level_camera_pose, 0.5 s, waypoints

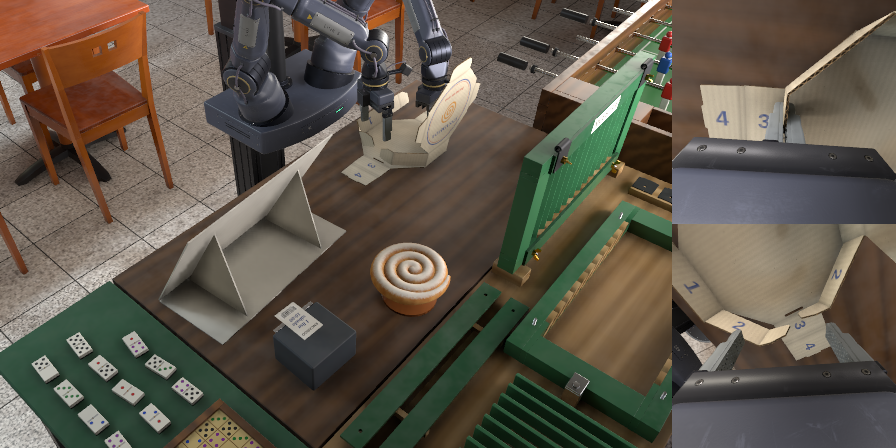R 104 945 1410, 5 100 -4, 46 -5 -88, 104. L 281 1031 1550, 7 100 -6, -66 0 -75, 2. Base. Camera 1046, 0 68 74, 100 0 0
R526736603505600496546495412104 L570758638507600494434500425002 B500500500

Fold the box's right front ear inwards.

R528737602500600500575500434104 L570760638506600494435500424000
